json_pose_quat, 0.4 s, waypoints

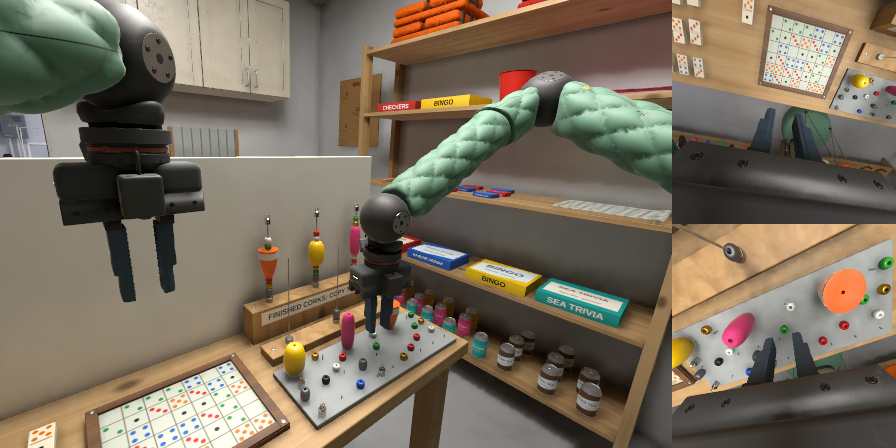R 599 40 67, 0 0 -100, -12 -99 0, 23. L 568 410 257, 0 0 -100, 5 -100 0, 24. Camera 215 438 401, 77 -58 -25, -60 -80 3
{"right": {"position": [0.599, 0.040, 0.067], "rotation": [0.001, 0.998, -0.061, -0.001], "gripper": 0.023}, "left": {"position": [0.568, 0.410, 0.257], "rotation": [0.002, 1.000, 0.023, 0.000], "gripper": 0.024}}

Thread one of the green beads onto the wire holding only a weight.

{"right": {"position": [0.598, 0.040, 0.024]}, "left": {"position": [0.568, 0.410, 0.256]}}
